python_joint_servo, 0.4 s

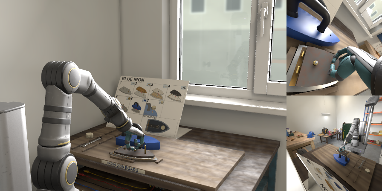R joints -9 5 -7 119 -42 35 74, 477 -44 41, -2 2 -100, 75 -66 -2, 1, tips 15 28 90, 18 46 92, 6 37 53. Torso joints 422. Base. Camera -578 -574 498, 89 42 -19, 42 -91 -1
arm.servo_j([-0.153, 0.094, -0.121, 2.085, -0.733, 0.613, 1.290])
arm.gripper.move(0.001)
arm.move_thumb(0.015, 0.028, 0.090)
arm.move_index(0.018, 0.046, 0.092)
arm.move_middle(0.006, 0.037, 0.053)
torso.move(0.422)
base.move(0.000, 0.000, 0.000)

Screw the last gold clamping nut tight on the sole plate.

arm.servo_j([-0.253, 0.292, -0.123, 1.840, -0.691, 1.098, 1.881])
arm.gripper.move(0.000)
arm.move_thumb(0.018, 0.035, 0.087)
arm.move_index(0.017, 0.036, 0.085)
arm.move_middle(0.006, 0.037, 0.054)
